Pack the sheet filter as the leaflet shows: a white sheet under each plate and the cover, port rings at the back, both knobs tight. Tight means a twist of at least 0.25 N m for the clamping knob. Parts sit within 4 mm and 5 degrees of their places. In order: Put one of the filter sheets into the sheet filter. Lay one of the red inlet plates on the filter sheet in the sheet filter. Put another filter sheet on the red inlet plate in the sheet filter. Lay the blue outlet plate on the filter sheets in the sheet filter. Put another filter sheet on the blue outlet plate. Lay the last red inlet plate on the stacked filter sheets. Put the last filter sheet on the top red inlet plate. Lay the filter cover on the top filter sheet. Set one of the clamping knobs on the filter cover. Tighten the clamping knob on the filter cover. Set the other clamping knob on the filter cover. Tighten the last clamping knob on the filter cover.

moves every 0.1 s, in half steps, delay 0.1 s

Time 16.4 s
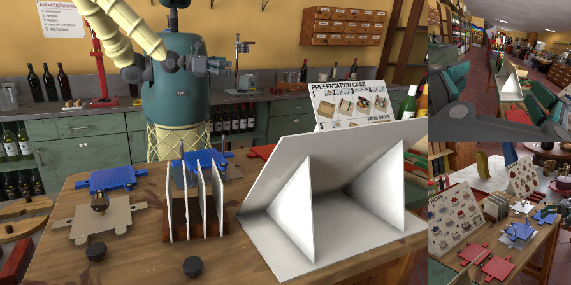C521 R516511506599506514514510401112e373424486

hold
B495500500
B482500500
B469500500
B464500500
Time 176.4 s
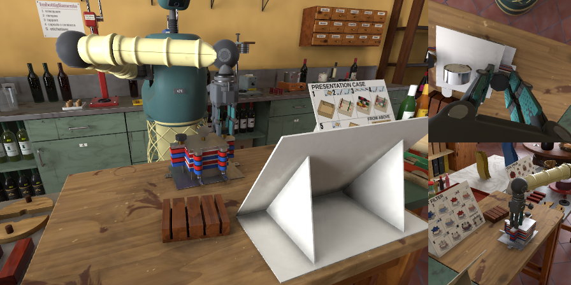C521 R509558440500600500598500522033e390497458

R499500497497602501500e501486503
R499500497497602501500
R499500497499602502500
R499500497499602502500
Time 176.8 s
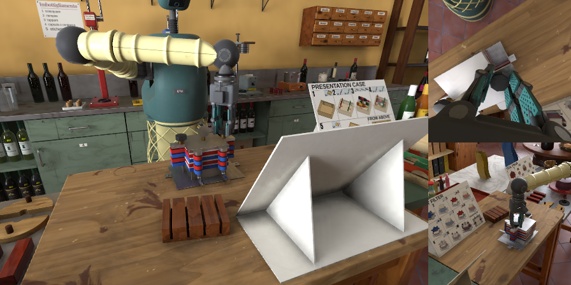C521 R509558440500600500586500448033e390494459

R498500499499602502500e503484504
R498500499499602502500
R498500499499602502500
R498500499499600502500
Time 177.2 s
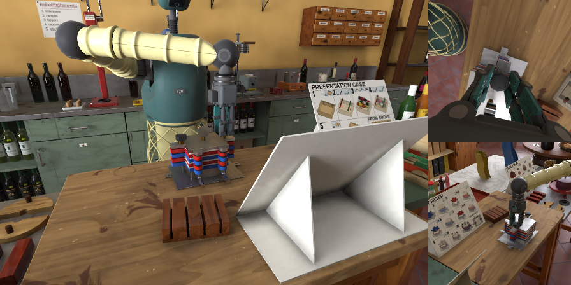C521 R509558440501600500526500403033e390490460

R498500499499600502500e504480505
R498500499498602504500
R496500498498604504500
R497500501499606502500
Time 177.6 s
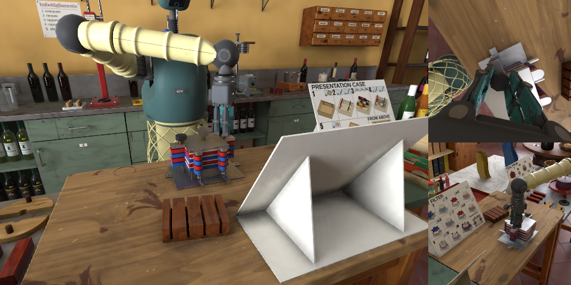C521 R509558440501600500452501412033e391486461

R497500501499608502500e508476506
R497500501498606504500
R497500501498606504500
R497500501498606504500
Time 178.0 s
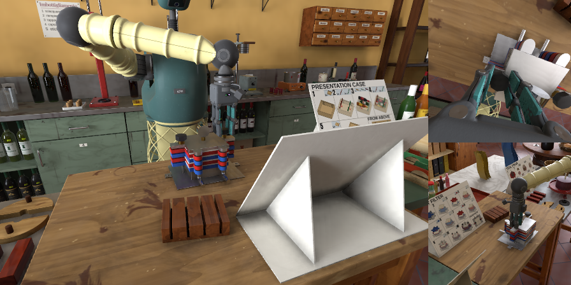C521 R509558440501600500404501473033e392480462

R497500501498606504500e511472510
R497500501500606504500
R497500501501606503500
R497500501501606503500
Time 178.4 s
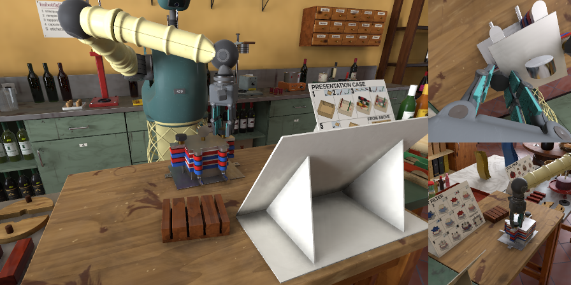C521 R509558440501600500413501550033e393474464

R498500499500606504500
R498500499501606503500
R498500499501580503500e513476509
R498500499501536503500
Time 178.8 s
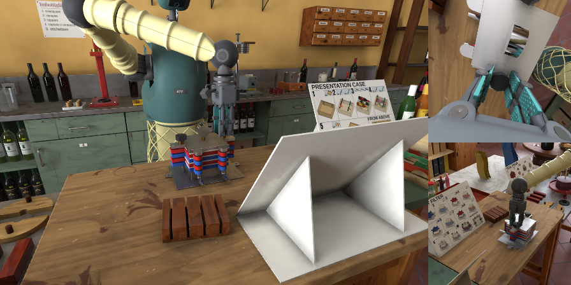C521 R509558440501600500473501596033e396466467

hold
hold
R498500499501494503513
R498500499501480503500
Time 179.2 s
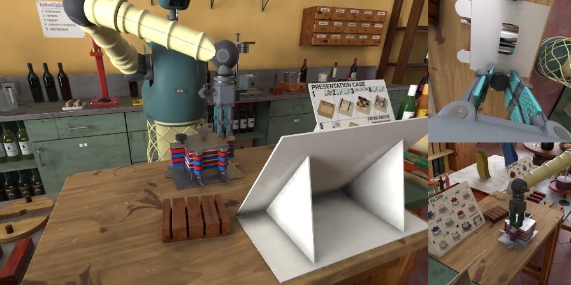C521 R509558440501600500480501598033e397465468

R498500499502446501500
R500498500502412501500
R502498501502396501500
R502500501500394500500
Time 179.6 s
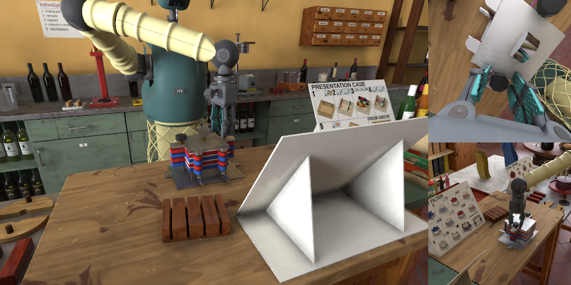C521 R508558440500600500437500578046e396468466

R502500501501396498500e487538486
R499500502503396499500
R500500500502394501500
R502500501500394500500
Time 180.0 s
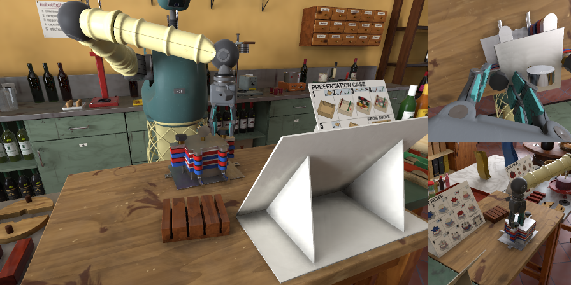C521 R508558440500600500400500510046e393476464

R502500501500396500500
R500502500500396500500
R500500500503394499500e491532491
R502500501503394499500
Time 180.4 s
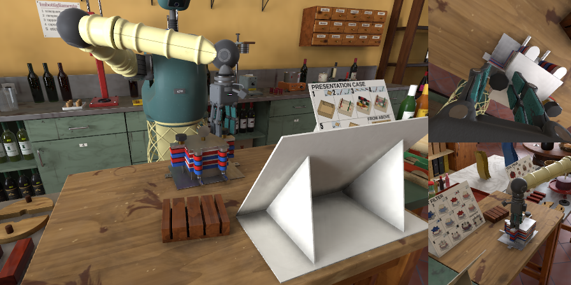C521 R509558440500600500424500436046e392481462

R502500501500396500500
R501500503500396500500
R499500502500396500500
R500500500502396501500e497526494
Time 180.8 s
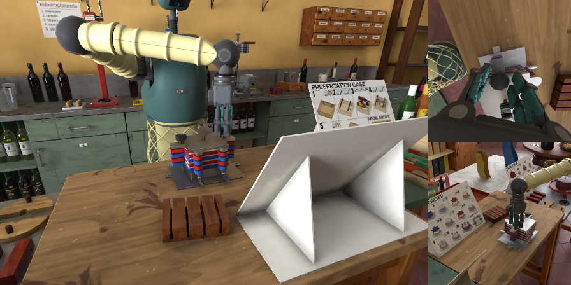C521 R509558440500600500492500400046e391487460

R502500501502398501500
R502502501500400500500
R500498500501400498500
R500498500502400501500
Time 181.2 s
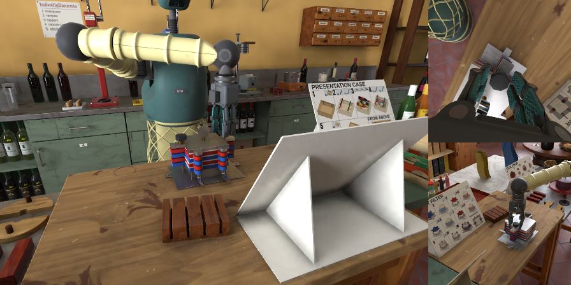C521 R509558440500600500564500423046e390491459

R500500500502400501500
R502500501500400500500e497520496
R500500500500400500500
R500500500500400500500
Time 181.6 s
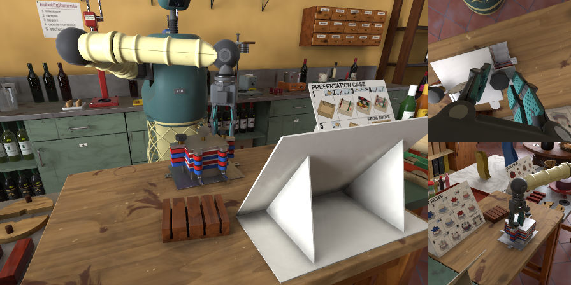C521 R509558440500600500599500488046e390495459

R500500500502400501500
R501500503502400501500e502520496
R502500501500400500500
R500500500501410498500
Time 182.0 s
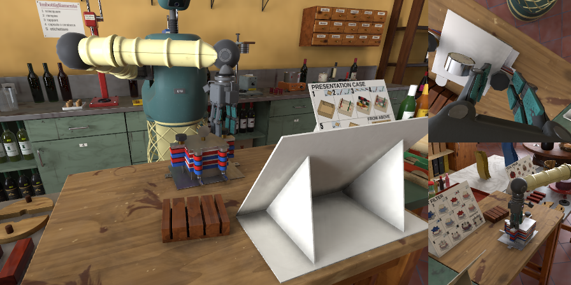C521 R509558440500600500580500560046e390498458

R500500500500446500500
R500500500500482500500
hold
hold
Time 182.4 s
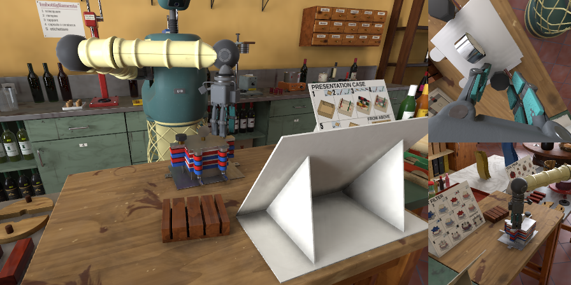C521 R509558440500600500556500583046e390500458

R500500500500502500460
R500502500500510500460
R500502500499544502460
R499500502499580502500
